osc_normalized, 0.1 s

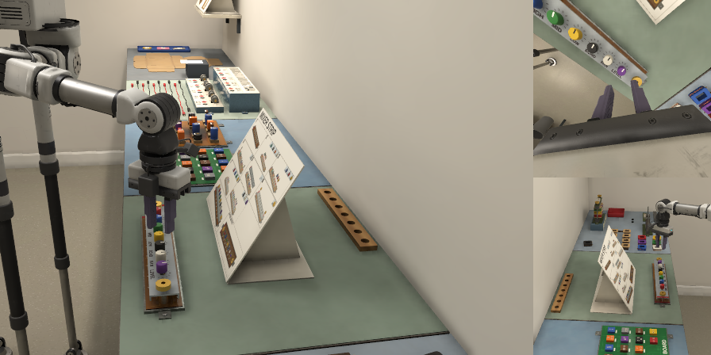R 621 -500 154, 0 0 -100, 92 -38 -1, 31. Base. Camera 847 -1468 670, -2 92 -39, 100 4 4

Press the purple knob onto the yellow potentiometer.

done
